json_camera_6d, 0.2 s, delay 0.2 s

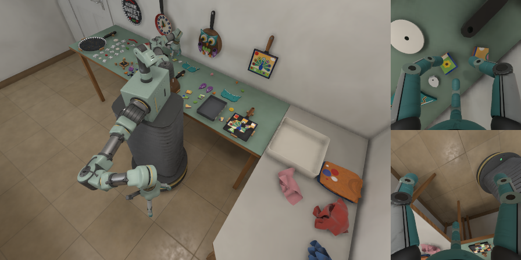R -199 314 906, -5 59 80, 2 -80 60, 142, tips 0 -82 147, 71 41 147, -71 41 147. L -209 -742 1877, -23 40 89, -62 -76 19, 55, tips 0 35 147, 30 -18 147, -31 -17 147. Base. Camera 1128, 5 -60 -80
{"right": {"position": [-0.199, 0.314, 0.906], "rotation": [-0.998, -0.049, -0.025, 0.024, -0.802, 0.596], "gripper": 0.142, "thumb": [0.000, -0.082, 0.147], "index": [0.071, 0.041, 0.147], "middle": [-0.071, 0.041, 0.147]}, "left": {"position": [-0.209, -0.742, 1.877], "rotation": [-0.752, 0.505, -0.423, -0.618, -0.764, 0.185], "gripper": 0.055, "thumb": [0.000, 0.035, 0.147], "index": [0.030, -0.018, 0.147], "middle": [-0.031, -0.017, 0.147]}, "base": [0.000, 0.000, 0.000]}

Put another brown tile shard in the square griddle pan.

{"right": {"position": [-0.199, 0.313, 0.906], "rotation": [-0.999, -0.049, -0.025, 0.024, -0.803, 0.595], "gripper": 0.142, "thumb": [0.000, -0.082, 0.147], "index": [0.071, 0.041, 0.147], "middle": [-0.071, 0.041, 0.147]}, "left": {"position": [-0.210, -0.738, 1.882], "rotation": [-0.741, 0.515, -0.432, -0.630, -0.755, 0.182], "gripper": 0.054, "thumb": [0.000, 0.035, 0.146], "index": [0.030, -0.018, 0.147], "middle": [-0.030, -0.017, 0.146]}, "base": [0.000, 0.000, 0.000]}
